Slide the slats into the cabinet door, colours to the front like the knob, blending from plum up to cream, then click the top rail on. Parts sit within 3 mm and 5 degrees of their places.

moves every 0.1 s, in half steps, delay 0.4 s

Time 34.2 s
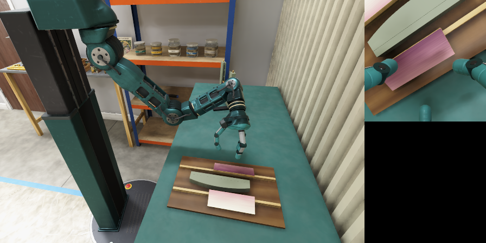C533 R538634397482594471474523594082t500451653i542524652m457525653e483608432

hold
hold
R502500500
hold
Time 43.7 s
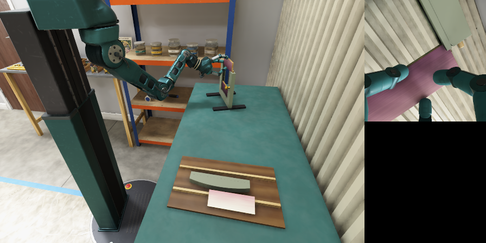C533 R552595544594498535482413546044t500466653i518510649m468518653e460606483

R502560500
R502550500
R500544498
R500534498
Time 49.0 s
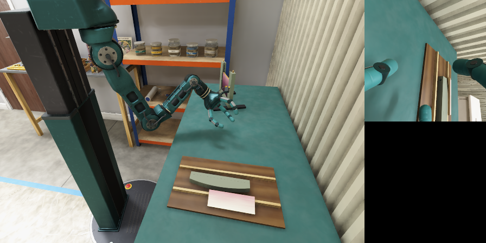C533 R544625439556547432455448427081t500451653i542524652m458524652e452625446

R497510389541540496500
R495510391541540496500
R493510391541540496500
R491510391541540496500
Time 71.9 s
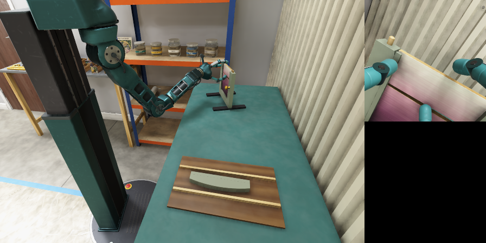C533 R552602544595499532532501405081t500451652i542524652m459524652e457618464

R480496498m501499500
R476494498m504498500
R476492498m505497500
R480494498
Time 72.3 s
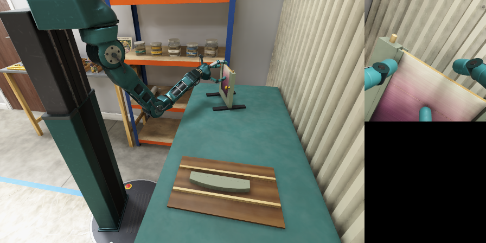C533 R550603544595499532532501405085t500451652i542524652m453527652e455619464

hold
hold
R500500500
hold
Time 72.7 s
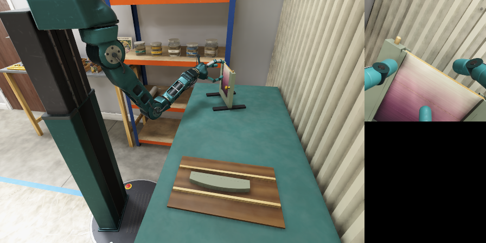C533 R546602544595499532532501405082t500451652i542524652m456525652e453620463

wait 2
R486504478507500515500
R475508453513500529500
R474516419514504536500
R485522392514508536500
R492526379512514535500
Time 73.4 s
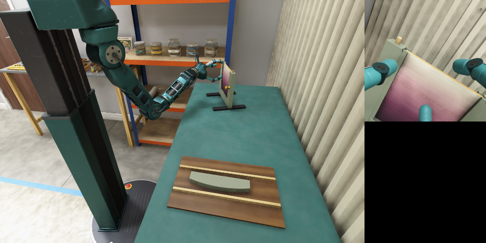C533 R545601543595500532532502405082t500451652i542524652m457525652e451621461

R497526375513516533500
R501524375511520531500
R502524378509520531500
R502524378509522531500
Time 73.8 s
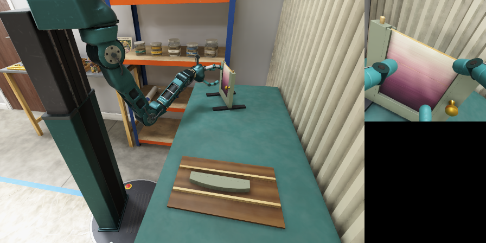C533 R540606525593520530526519405082t500451652i542524652m457525652e445626451

R503526376509524531500
R503526376507526531500
R502524378507526531500
R498524377507528531500
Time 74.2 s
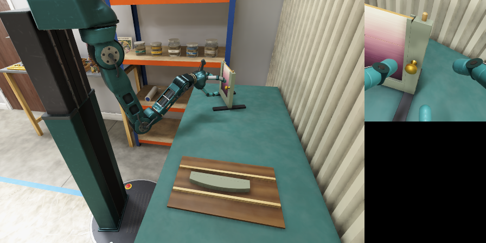C533 R540611503590537522511529405082t500451652i542524652m457525652e441628444

R496522377509528529500
R496522377509528529500
R495522375507530529500
R492522377507530529500
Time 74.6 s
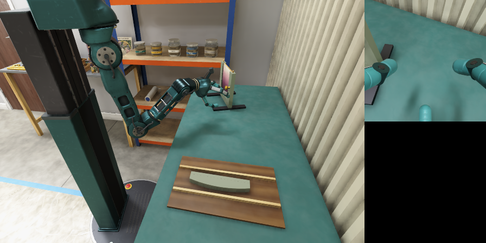C533 R540617474581558509485535408082t500451652i542524652m457525652e439629438

R488522376507530529500
R488522376509530529500
R484522378509530531500
R482520378509530531500
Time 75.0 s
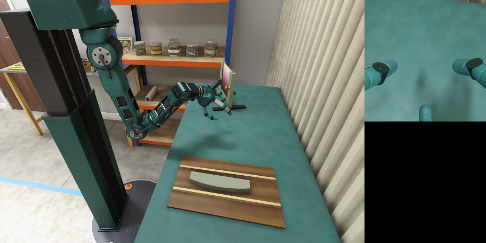C533 R538622448568573498459535416082t500451652i542524652m457525652e441628434

R482518378509532529500
R480518375509532529500
R478518375509530529500
R476518379511530531500
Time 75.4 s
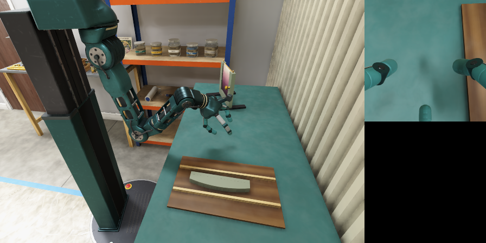C533 R535627422550586491436530429082t500451652i542524652m457525652e448626427

R475518385513532531500
R480516403513530529500
R483516428513526527500
R490514459512520523500
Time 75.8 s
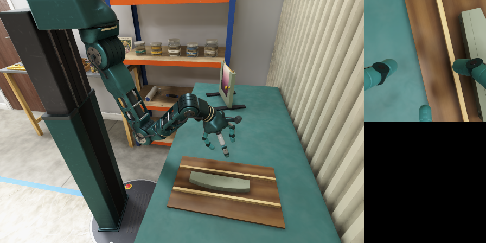C533 R531631400532594489419521444082t500451652i542524652m457525652e454623419

R498512482510514519500
R500508496505508511500
hold
hold
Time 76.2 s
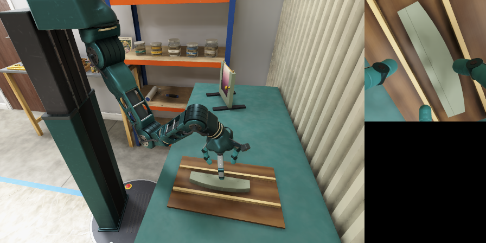C533 R525635379507600496406505466082t500451652i542524652m457525652e462616407

R500498500500500500500
hold
hold
R500522500
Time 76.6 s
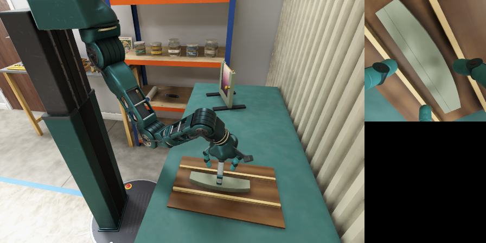C533 R525637378500600500404500471082t500451652i542524652m457525652e464615406

R498540502
R498546502
R500536500
R500526500
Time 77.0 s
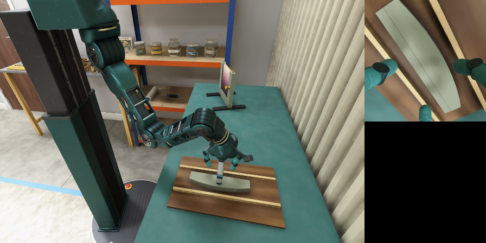C533 R525637377500600500404500471082t500451652i542524652m457525652e464615406

R500518500
R500512500
R500506500t500503500i498499500m502499500
R500504500t500505500i496498500m504498500
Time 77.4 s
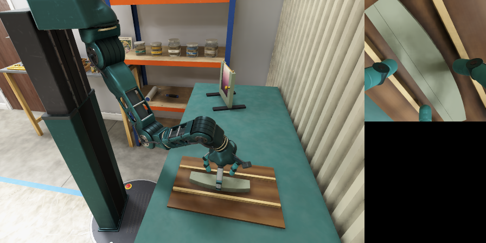C533 R525645378500600500404500471082t500451652i542524652m457525652e461617408

Ri496498500m504498500
Rt500505500i496498500m504497500
Rt500504500i496498500m504497500
Rt500505500i499500500m504497500
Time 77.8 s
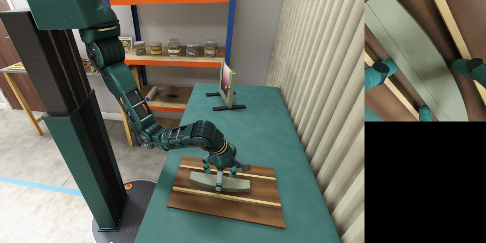C533 R525647378500600500404500471080t500452652i542524652m458524652e460618408

Rt500499500m504497500
Rm505497500
hold
Ri499500500m505497500
Rt500503500i496498500m503498499
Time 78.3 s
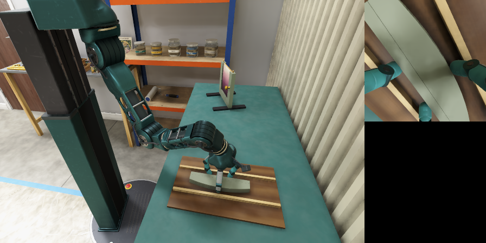C533 R525648378500600500404500471070t500458652i539523653m463521653e460618408

Rt500507499i491495498m508496497
Rt500511498i486492497m512493496
Ri486492497
hold
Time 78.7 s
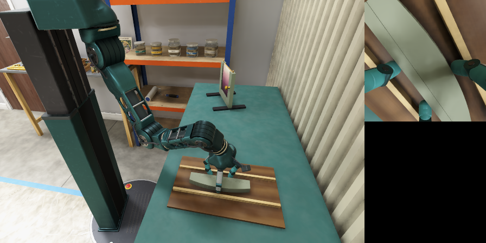C533 R525647378500600500404500471069t500456652i540523653m466519653e460618408

hold
R500464504496496496500
R503428512491488493500
R512412541481476488500
R522420577474468483500
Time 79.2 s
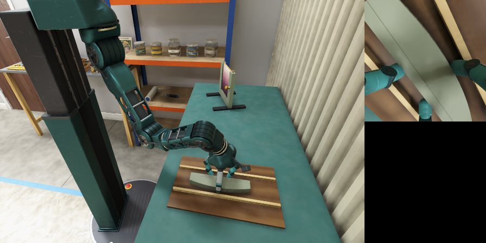C533 R525648378500600500404500471063t500462651i539523652m469518651e460618408

R528430603472464479500
R530440616476464479500
R530448620480464482500
R530450620482466482500
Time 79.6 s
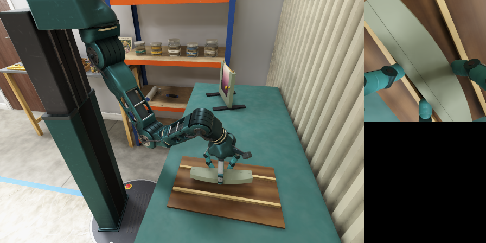C533 R527634383507599491408503460062t500463651i540523653m470517651e463618411

R528450619482466480500
R526452621482466480500
R524452623484466480500
R522450623484468480500
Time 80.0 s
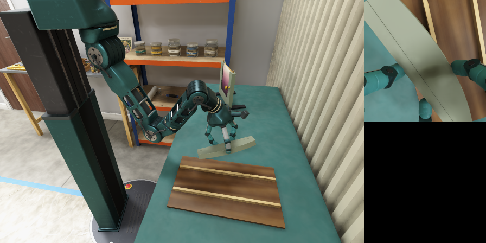C533 R532623403523595479420506440062t500463651i540523653m470517651e464619420

R520450621484468478500
R518450620484468478500
R516450622484468478500
R514450622486468478500
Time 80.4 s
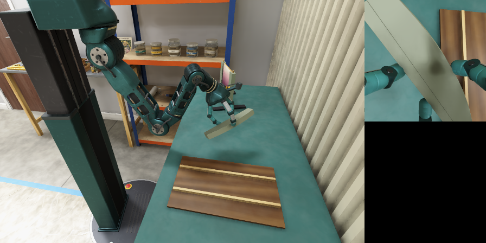C533 R539611431544586474441506420062t500463651i540523653m470517651e468618435

R512452622486468478500
R510454622484468478500
R508456623482468478500
R510458624484468478500
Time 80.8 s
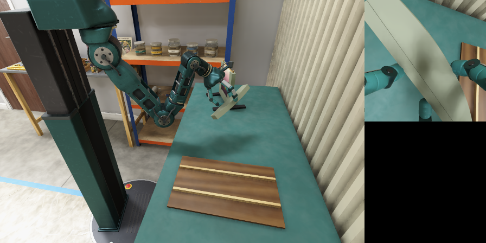C533 R543601456562575476461504408062t500463651i540523653m470517651e470616447

R509462626484470478500
R509466626482470478500
R509470628480470478500
R513476628478468478500
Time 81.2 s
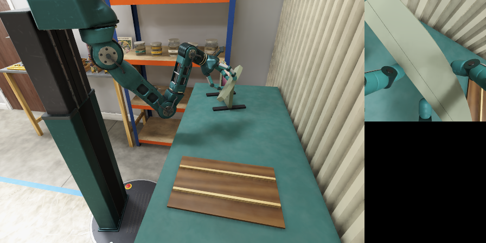C533 R545592479575564483480498402062t500463651i540523653m470517651e470613457

R515486628476470477500
R520494623476470477500
R521506609476472477500
R521516587476474479500
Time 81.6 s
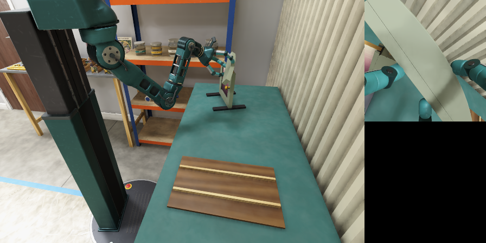C533 R548584509588548494502484401062t500463651i540523653m470517651e469608472

R520524556478480482500
R519526528482484484500
R511518507
R504506498496496498500
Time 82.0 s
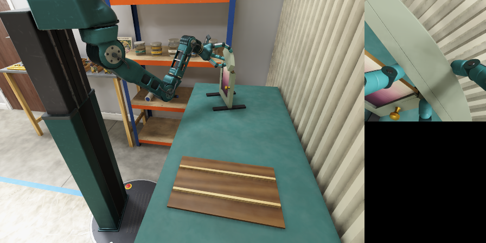C533 R552583533594533505517465408062t500463651i540523653m470517651e468603480

R500500498
hold
R500502500
R502510500500500498500
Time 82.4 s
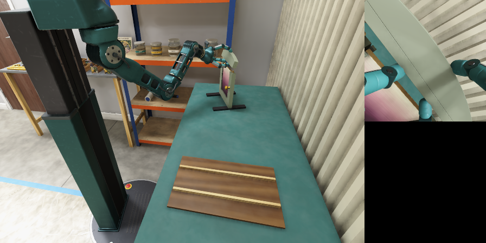C533 R555587539596525511522454414062t500463651i540523653m470517651e467604479

R504516498500500496500
R504518498
R502512500500500498500
R500510500
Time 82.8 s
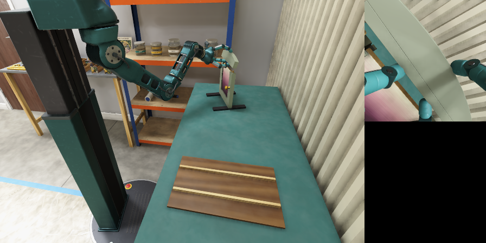C533 R555588540596525511522454414062t500463651i540523653m470517651e467604479

R498508500
R496508500
R496506500
R496504500
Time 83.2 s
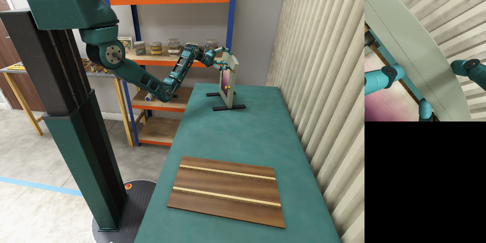C533 R556591539597524511521453414062t500463651i540523653m470517651e466606478

R496502498
R494504497
hold
R496504500
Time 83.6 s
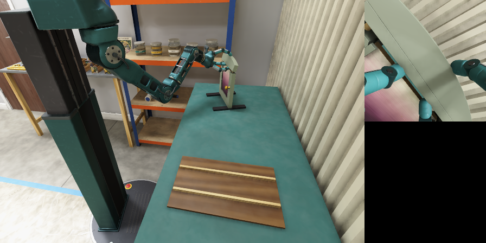C533 R555592539597523511521453414062t500463651i540523653m470517651e466606477

hold
hold
Rt500502499i486492497m507496498
R496502498500500500500t500498500i491495498m501500499
R492504497t500494501i496498500m494503501
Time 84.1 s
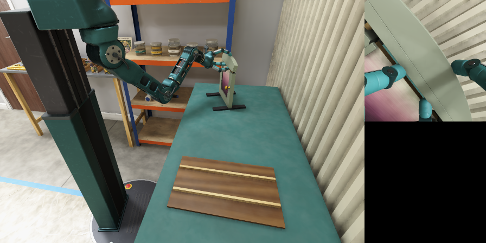C533 R555593539597523511521453414061t500464651i540523653m471517651e465607477

R490506497t500493502i498499500m492505501
R488506499t500493501i497498500m492505501
R492504499t500496501m494504501
R494506499t500497500m496502500
R496508498t500501500m499500500
R496514498t500501500m501499500
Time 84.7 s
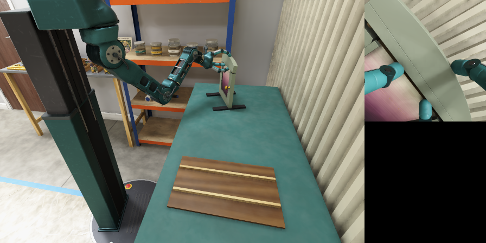C533 R554593539597523511521453414070t500457652i540523653m465520652e464608476

R498520500
R498526500t500501500
R500528500i493496499
R502530500i489494499
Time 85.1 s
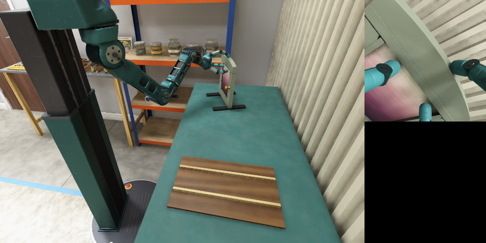C533 R553594539597523511521453414075t500455653i540523653m460523653e463609476

R502528500i485491499
R502526500i482489498
Ri478487498
Ri475486497
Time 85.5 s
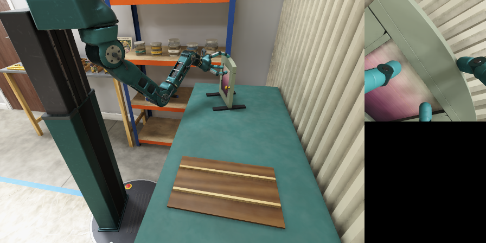C533 R552597539597521511520454414080t500456653i549528653m462522653e462610475

Ri472484496
Ri470483495
Ri468482494
Ri467481493
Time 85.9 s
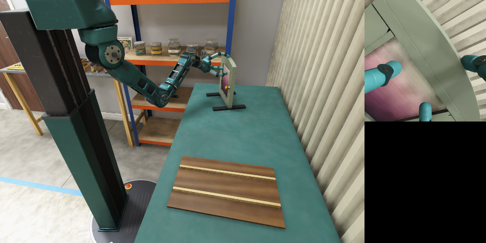C533 R552598539597520512520454414081t500456653i551529653m462522653e462611474

Ri465480492
Ri464479492
R502530500i463479491
R500536500i463479490
R500542498i462478489
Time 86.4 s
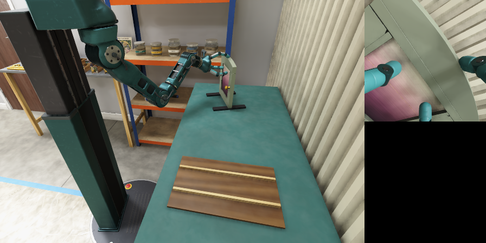C533 R552597539597520512520454414079t500456653i548528652m462522653e462611474

R500546500i460477488
R500546500i459476487
Ri457475486
hold
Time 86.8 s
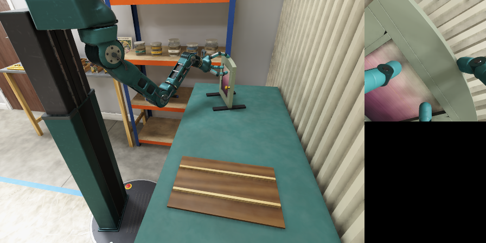C533 R552597539597519512519454413078t500456653i547527653m462522653e462611474

hold
R500526500t500495500i461477488m496502500
R500508500
R500494500
R498486500
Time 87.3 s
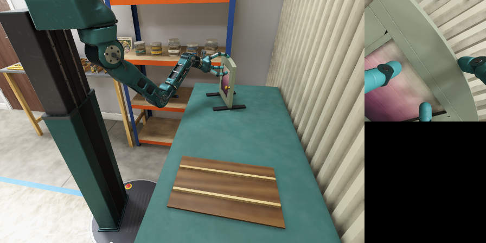C533 R552597539598518512519454413079t500456653i547527653m462522653e461611474

R486486499
R470484497i476486490
R454480495i483490492
R446472497i502501501
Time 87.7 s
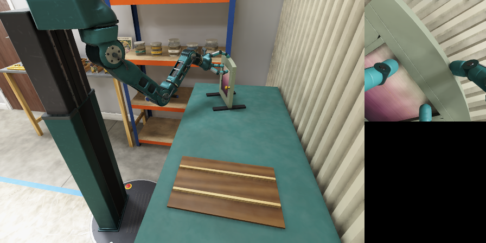C533 R553593539597521511520453414074t500452653i533519652m458524653e463609476

R440464494i524514509
R436464494i527516509
R444470492i521512505
R458480496
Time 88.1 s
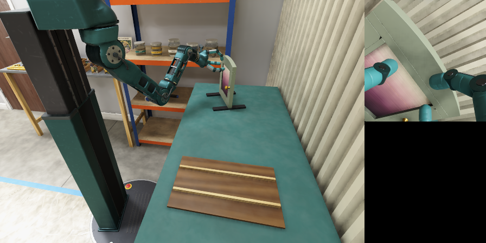C533 R545589538597523511521453414059t500451653i513508644m458524653e461610477

R478490498i505503500
hold
hold
hold
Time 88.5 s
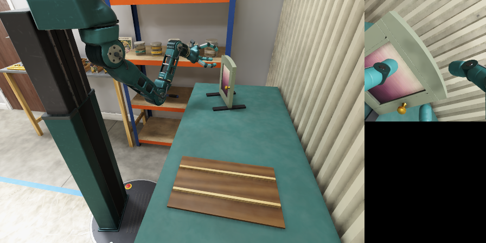C533 R533582537597523512521453414080t500451653i540523653m458524653e456610479

hold
hold
hold
hold
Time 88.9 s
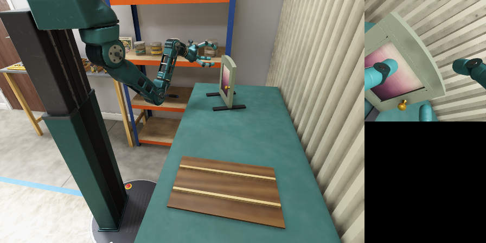C533 R532582537597523511521453414081t500451653i542524653m458524653e456610479

hold
hold
hold
hold
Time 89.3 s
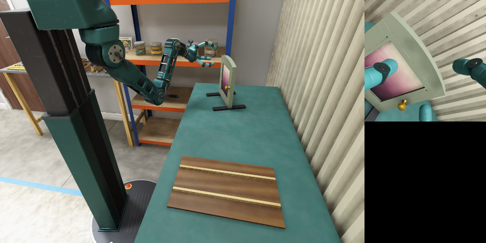C533 R532582537597523511521453414081t500451653i542524653m458524653e456610479

hold
hold
hold
hold
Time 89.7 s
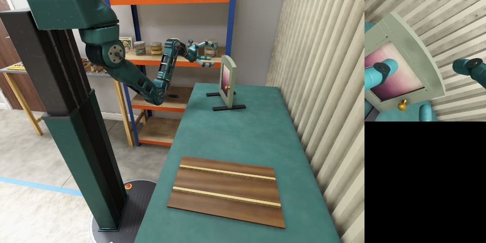C533 R533582537597523511521453414081t500451653i542524653m458524653e456610479

done
